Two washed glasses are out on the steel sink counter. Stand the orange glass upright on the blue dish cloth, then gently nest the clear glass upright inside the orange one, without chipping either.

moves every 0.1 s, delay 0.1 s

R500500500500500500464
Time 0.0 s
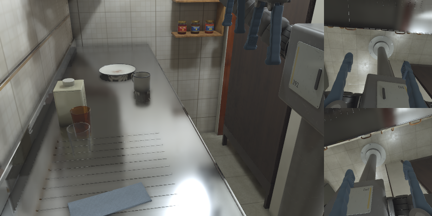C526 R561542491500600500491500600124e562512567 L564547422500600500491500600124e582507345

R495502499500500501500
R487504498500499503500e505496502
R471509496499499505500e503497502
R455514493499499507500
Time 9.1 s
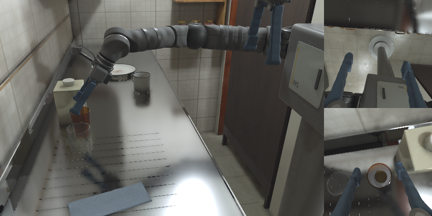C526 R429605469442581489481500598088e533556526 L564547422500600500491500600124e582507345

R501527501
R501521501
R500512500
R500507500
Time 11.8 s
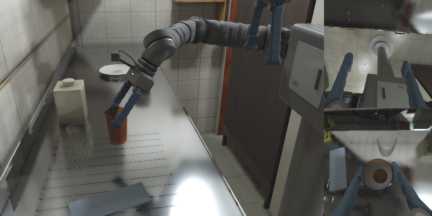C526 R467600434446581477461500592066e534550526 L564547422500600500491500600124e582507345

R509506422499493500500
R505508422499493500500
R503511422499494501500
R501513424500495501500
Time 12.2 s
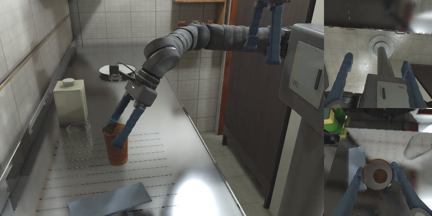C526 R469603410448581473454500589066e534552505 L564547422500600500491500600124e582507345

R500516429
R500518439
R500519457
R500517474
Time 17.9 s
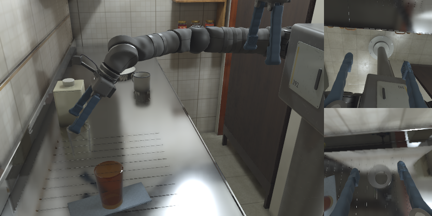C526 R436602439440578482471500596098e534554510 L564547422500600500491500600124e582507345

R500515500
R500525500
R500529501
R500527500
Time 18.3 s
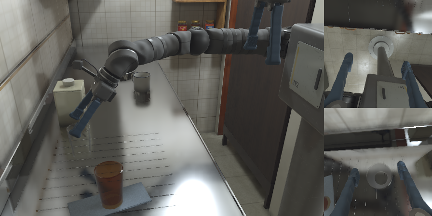C526 R436608439440578482471500596098e533557510 L564547422500600500491500600124e582507345

R500521500
hold
R500507500
hold
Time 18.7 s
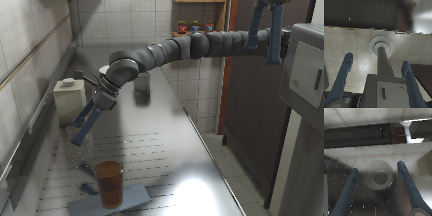C526 R436613439440578482471500596098e533560510 L564547422500600500491500600124e582507345

R500501500500500500460
R500500500500500500460
R500500500500500500460
hold
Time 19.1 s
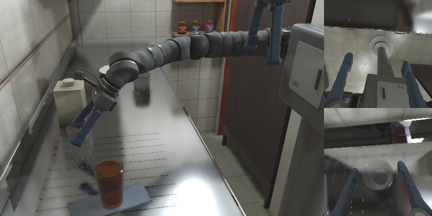C526 R436614439440578482471500596083e533560510 L564547422500600500491500600124e582507345

R500500500500500500475
hold
hold
hold
R500500500500500500490
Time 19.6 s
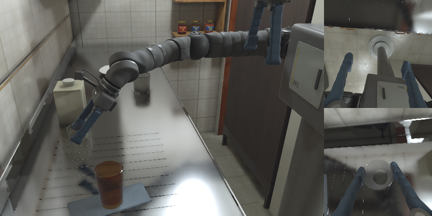C526 R436614439440578482471500596064e533560510 L564547422500600500491500600124e582507345

hold
hold
R500492500500499500500
R501482499500497500500
R504466493499496500500
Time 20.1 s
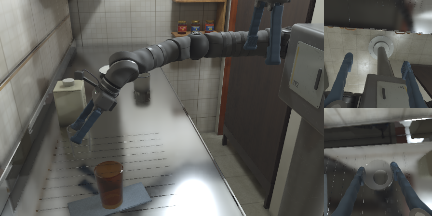C526 R435612439440578481470500595063e533559510 L564547422500600500491500600124e582507345

R509453485499495500500e501478498
R516446474499495500500e502474492
R523446464500494499500
R529452456500494499500
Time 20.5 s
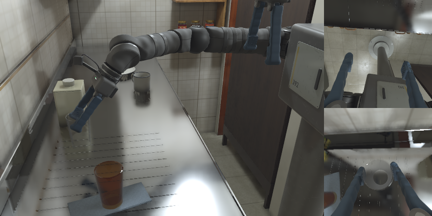C526 R439597433441578477465501594063e534552509 L564547422500600500491500600124e582507345

R532459450499493499500
R535466445499493500500
R536471442499493500500
R538477440499493500500
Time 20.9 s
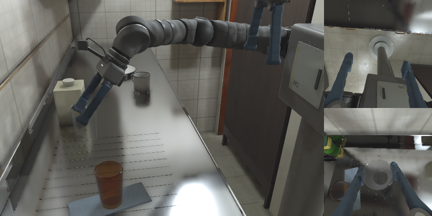C526 R450586417444578473458502591063e536545501 L564547422500600500491500600124e582507345

R539482440499494499500
R538488440499495499500
R537494442499496500500
R532503449500497500500
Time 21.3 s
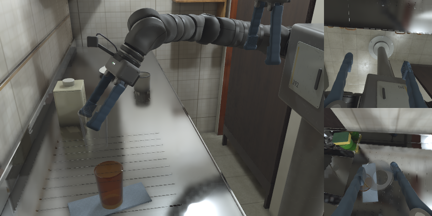C526 R461581398446578469453503588063e540541489 L564547422500600500491500600124e582507345

R526510460e510508472
R517513475
R509514487
R504510495
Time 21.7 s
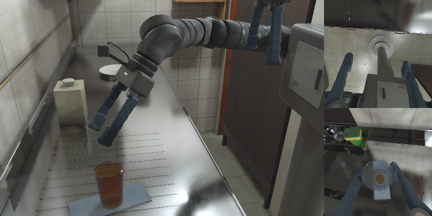C526 R468585388446578468452502588063e542544482 L564547422500600500491500600124e582507345

R501505498
hold
hold
hold
hold
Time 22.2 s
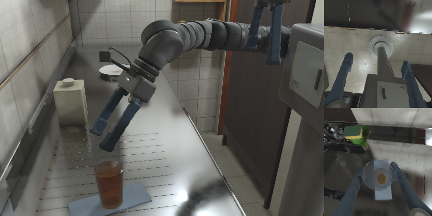C526 R468586387446578468452502588063e542545481 L564547422500600500491500600124e582507345

R501501500
R501503500
R501504500
R500505500
R500505500
R500505500
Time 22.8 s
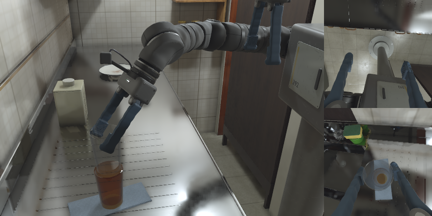C526 R469587387446578468452502588063e542545482 L564547422500600500491500600124e582507345

R500506500
R500507500
R500507500
R500507500
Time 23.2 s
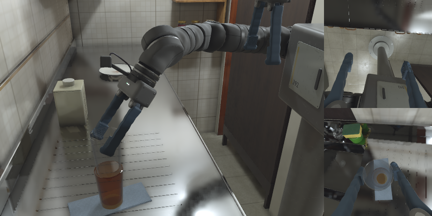C526 R469590387446578468452502588063e542547482 L564547422500600500491500600124e582507345

R501507500
R501507500
R500507500
R500506500
